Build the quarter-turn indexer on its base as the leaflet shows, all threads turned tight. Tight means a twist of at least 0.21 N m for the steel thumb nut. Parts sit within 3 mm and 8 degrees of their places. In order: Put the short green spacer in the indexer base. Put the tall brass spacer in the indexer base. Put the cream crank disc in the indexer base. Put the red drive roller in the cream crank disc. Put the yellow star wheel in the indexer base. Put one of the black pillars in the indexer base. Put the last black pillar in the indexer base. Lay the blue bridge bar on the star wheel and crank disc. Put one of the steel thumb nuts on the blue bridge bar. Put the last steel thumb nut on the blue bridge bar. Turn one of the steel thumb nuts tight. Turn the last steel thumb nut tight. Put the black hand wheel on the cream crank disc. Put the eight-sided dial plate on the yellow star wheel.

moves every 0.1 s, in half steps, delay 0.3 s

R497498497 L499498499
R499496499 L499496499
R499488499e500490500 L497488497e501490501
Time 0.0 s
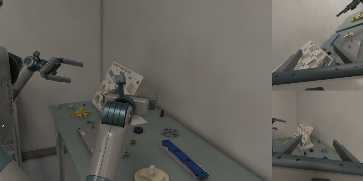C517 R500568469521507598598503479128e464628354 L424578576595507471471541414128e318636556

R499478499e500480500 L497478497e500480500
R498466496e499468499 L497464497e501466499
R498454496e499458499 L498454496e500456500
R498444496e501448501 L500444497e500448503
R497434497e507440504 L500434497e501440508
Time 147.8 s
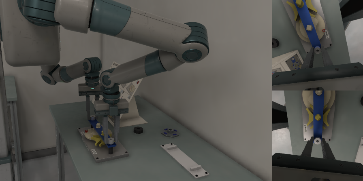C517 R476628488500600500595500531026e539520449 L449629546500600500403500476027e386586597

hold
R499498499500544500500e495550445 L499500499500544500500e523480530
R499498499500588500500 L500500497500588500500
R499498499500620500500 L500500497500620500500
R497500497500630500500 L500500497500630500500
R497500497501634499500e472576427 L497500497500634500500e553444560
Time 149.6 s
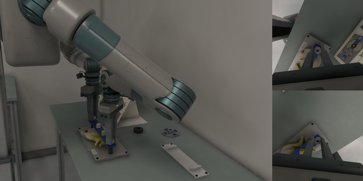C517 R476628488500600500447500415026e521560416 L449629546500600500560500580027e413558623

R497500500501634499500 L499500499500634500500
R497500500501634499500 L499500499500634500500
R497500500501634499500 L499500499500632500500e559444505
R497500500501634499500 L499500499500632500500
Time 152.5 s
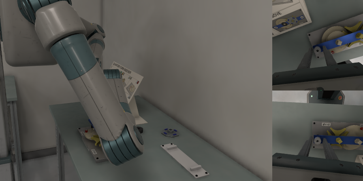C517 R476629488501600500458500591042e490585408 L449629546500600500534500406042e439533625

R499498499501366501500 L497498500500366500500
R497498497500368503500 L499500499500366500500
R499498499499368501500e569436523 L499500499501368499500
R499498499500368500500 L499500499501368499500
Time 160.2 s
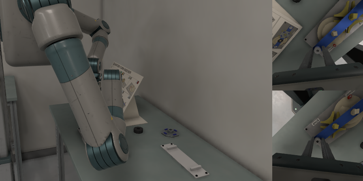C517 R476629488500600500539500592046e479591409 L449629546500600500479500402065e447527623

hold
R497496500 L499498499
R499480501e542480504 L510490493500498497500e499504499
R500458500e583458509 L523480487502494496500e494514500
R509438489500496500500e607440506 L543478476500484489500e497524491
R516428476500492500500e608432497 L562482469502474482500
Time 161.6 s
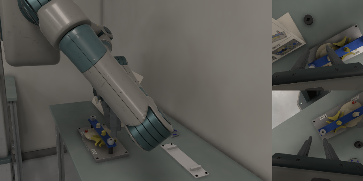C517 R483614479501600500514500599046e511565401 L474626538522597506513503401066e452537614

R537484446500454500500 L594516538508462471500
R538486447500456500500 L589518545509464472500
R538486447500456500500 L577520543509468475500
R538486447500454500500 L558524538508474479500
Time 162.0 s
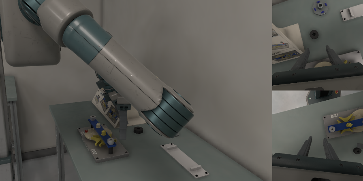C517 R489612471500600500490500599046e517554392 L489628540534593515534503406066e453542610

R540486449500456500500 L539530527505484485500
R537486452500458500500 L524536516
R529488458500464500500e487460454 L511528509
R522488468500472500500e488472464
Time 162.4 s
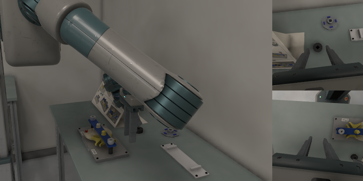C517 R496610462500600500463500593046e517543380 L504631547543586527552501415066e454546606

R513492479500482500500 L499504501500500500500
hold
R500498497499496499500
hold
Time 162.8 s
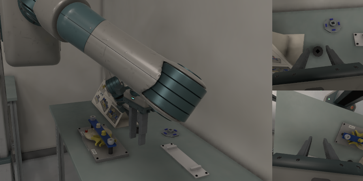C517 R502608454500600501442499582046e515535370 L507636549545584530555500416066e453549605

hold
hold
hold
hold
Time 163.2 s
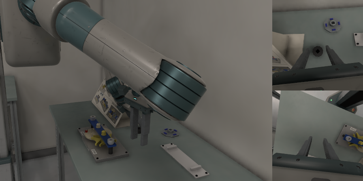C517 R503608453500600500440500580046e515534369 L507636549545584530555500416066e453549605

L497498503
hold
hold
L496498501
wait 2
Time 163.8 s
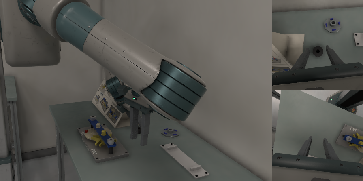C517 R503608453500600500440500580046e515534369 L507636549545584530555500416066e453549605

hold
L500516503
L503530506
L503536506
L503530506
L500518503
L499508501
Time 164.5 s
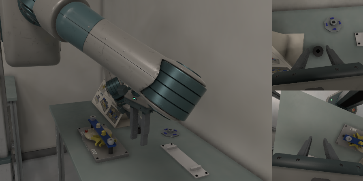C517 R503608453500600500440500580046e515534369 L507640550545584530555500416066e452551604

hold
hold
hold
L499498501500500500460
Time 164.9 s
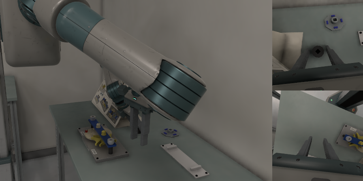C517 R503608453500600500440500580046e515534369 L508643550545584530555500416066e452552603

L499498501500500500460
L499498501500500500460
L497498500500500500490
L496498501500500500490
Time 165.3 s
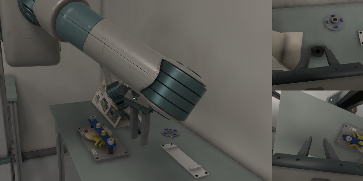C517 R503608453500600500440500580046e515534369 L508643550545584530555500416046e452552603

L496498501500500500490
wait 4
L497476500
L493450498
L476426489499496499500
L454416480499492499500
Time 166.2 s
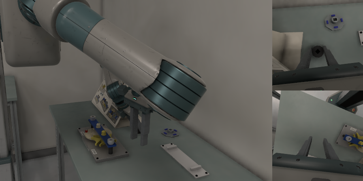C517 R503608453500600500440500580046e515534369 L508643550545584530555500416046e452552603

L425426467500488500500
L401442456503484500500
L387456447503482500500e504540460
L383462446501480499500
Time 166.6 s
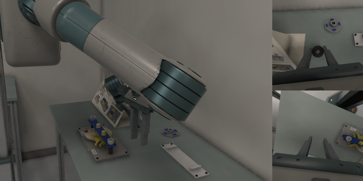C517 R503608453500600500440500580046e515534369 L504633548545584530556499417046e452549606

L386466446500480500500e503550445
L388468446500482500500e556502428
L391470449501482501500e615444403
R499498501 L397470455501482501500e644410375
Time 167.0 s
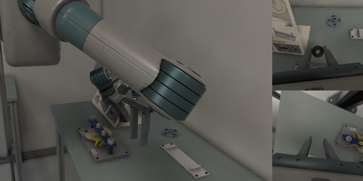C517 R503608453500600500440500580046e515534369 L485623539541584535565499424046e452557598

L410486466503484503500e611432384
L433506478503488503500e561472413
L456520489e521500453
L477524497e505506479
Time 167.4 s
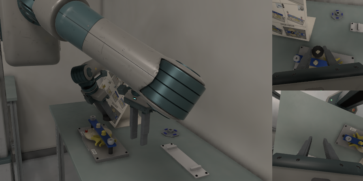C517 R503608453500600500440500580046e515534369 L469619531539584537571498430046e466550586

L489518500
hold
hold
hold
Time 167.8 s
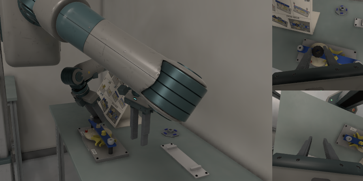C517 R503608453500600500440500580046e515534370 L460621528536584540575500434046e474548574

hold
hold
L497500503500498500500
L497504503500496500500
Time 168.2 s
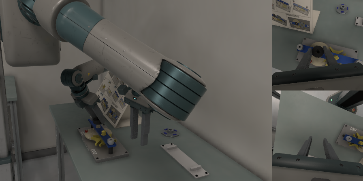C517 R503608453500600500440500580046e515534370 L460622528536584540575500434046e474548574

L497508503
L497512500
L497516500
L497520500
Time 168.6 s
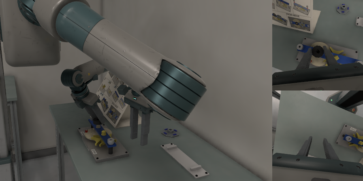C517 R503608453500600500440500580046e515534370 L460622528535584541576500435046e473548574

L499518501
L499514501
L497508500
hold
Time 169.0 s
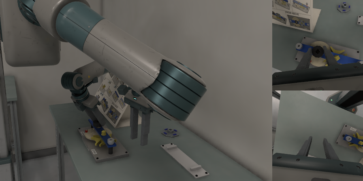C517 R503608453500600500440500580046e515534370 L460626528535584541576500435046e473550574

hold
hold
L499498501500500500517
hold
hold
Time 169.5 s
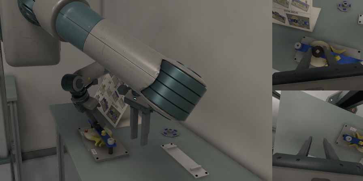C517 R503608453500600500440500580046e515534370 L460627528535584541576500435046e472550574

hold
hold
L496500501
L497496500
L503476497
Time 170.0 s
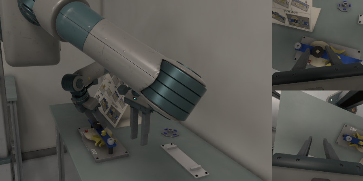C517 R503608453500600500440500580046e515534370 L460627528535584541576500435063e472550574

L514454489500502500500e530458485
L542444471500510500500e555424470
L569448454499518501500e559410463
L595464438497524503500
L610480430496528504500
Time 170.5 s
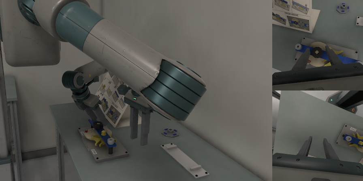C517 R503608453500600500440500580046e515534370 L463621526536584540575500434063e476545572

L619490431496532504500
L626494439496534504500e521444496
L634498450496536504500
L638500466496536504500
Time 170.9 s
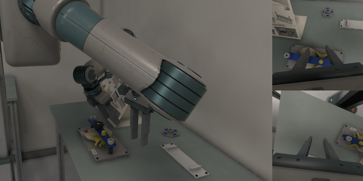C517 R503608453500600500440500580046e515534370 L478617516539586534565501424063e483534567

L639502487496538504500
L637504508496540504500
L632508535496540504500
L624510559496540504500
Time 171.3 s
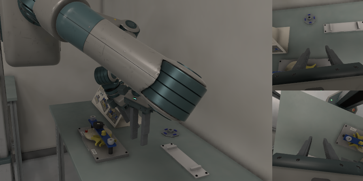C517 R503608453500600500440500580046e515534370 L504617508542588523546502411063e487521567

L611512580496538504500
L598512595496536504500
L586512609497534506500
L577514614498532504500e459494585
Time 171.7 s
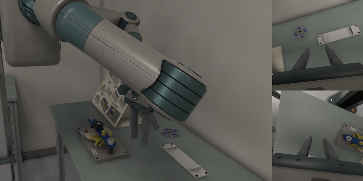C517 R503608453500600500440500580046e515534370 L526619515543589512525501403063e485513577

L567522615498532504500e457512579
L558532608498530504500e456532569
L544546590499522501500e463550546
L531558567e475558521
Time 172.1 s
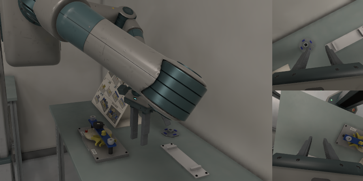C517 R503608453500600500440500580046e515534370 L541622533541591503505501400063e480510591

L517560539e486554502
L508550520500502500500e495544491
L501532507e497528491
L497514503e500512494
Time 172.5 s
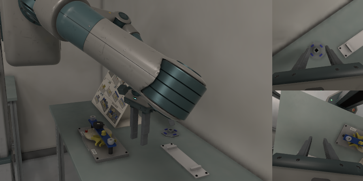C517 R503608453500600500440500580046e515534369 L547632546540592498496500400063e474518597

hold
hold
hold
hold
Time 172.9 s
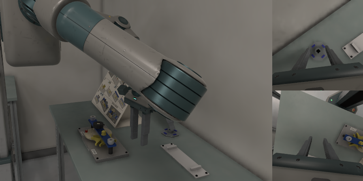C517 R503608453500600500440500580046e515534369 L548636547540592498495500400063e474521596

L500510500
L503522500
L503528500
L501524499
L499516499
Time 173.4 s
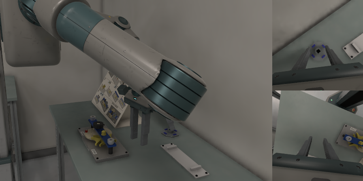C517 R503608453500600500440500580046e515534370 L548637547540592498495500400063e474521596

hold
hold
hold
L499498501500500500460
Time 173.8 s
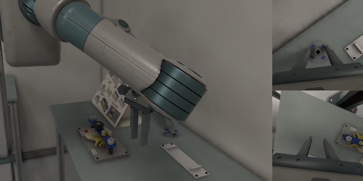C517 R503608453500600500440500580046e515534369 L549641547540592498495500400063e474525594

L499498501500500500460
L499498501500500500460
L496498501499500499490
L496498501499500499490
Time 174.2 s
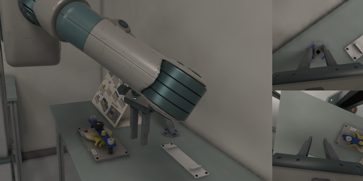C517 R503608453500600500440500580046e515534369 L549641547540592498495500400030e474525594

L496498501500500500490
hold
hold
hold
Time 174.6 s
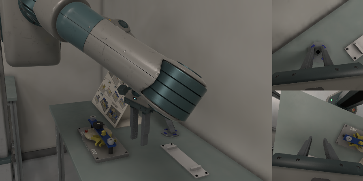C517 R503608453500600500440500580046e515534369 L549641547540592498495500400029e474525594

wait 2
L496474498
L489450497
L471426486500494497500
L444420476500488500500
L418434462500480500500
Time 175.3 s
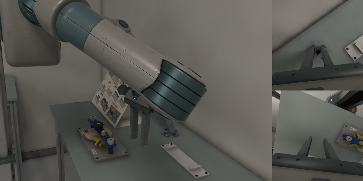C517 R503608453500600500440500580046e515534369 L549640547540592498495500400029e474522595

L398452453500476500500
L386468446500472500500
L380474446500472500500
L379476444500472500500
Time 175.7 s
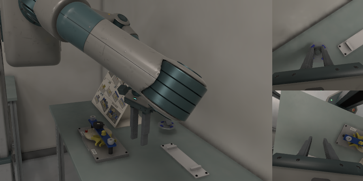C517 R503608453500600500440500580046e515534369 L539628542540591501503500400029e473517600

L379478444500472500500
L379478444500472500500
L377478443500470500500
L379478444500470500500
